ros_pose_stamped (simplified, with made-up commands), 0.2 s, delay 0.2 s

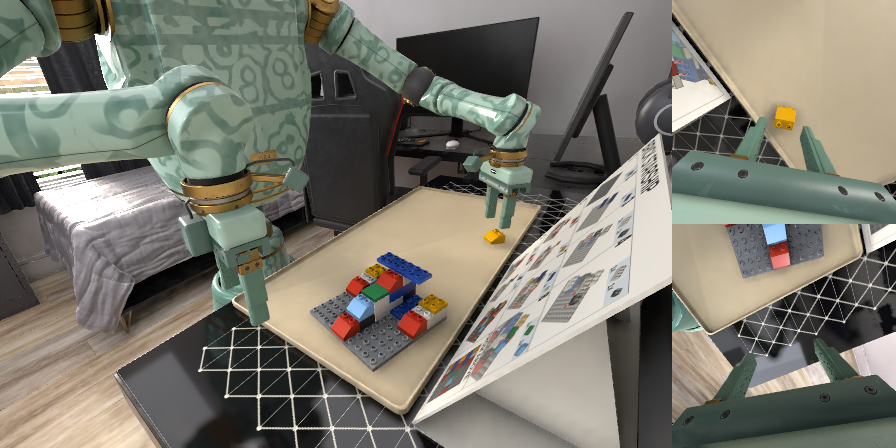R 401 -199 136, -1 0 -100, 99 -10 -1, 80. L 474 365 62, -1 0 -100, -80 59 0, 47. Base. Camera 730 -321 372, -69 59 -42, 67 74 -7
right_pose: {position: {x: 0.4009, y: -0.1989, z: 0.1360}, orientation: {x: -0.742, y: -0.670, z: 0.005, w: 0.003}}
right_gripper: {position: 0.0803}
left_pose: {position: {x: 0.4737, y: 0.3646, z: 0.0623}, orientation: {x: 0.450, y: -0.893, z: 0.001, w: 0.003}}
left_gripper: {position: 0.0474}
base: {forward: 0.0000, left: 0.0000, turn_left: 0.000}

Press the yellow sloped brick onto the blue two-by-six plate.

right_pose: {position: {x: 0.4010, y: -0.1992, z: 0.1359}, orientation: {x: -0.742, y: -0.671, z: 0.005, w: 0.003}}
left_pose: {position: {x: 0.4746, y: 0.3685, z: 0.0612}, orientation: {x: 0.454, y: -0.891, z: 0.000, w: 0.002}}
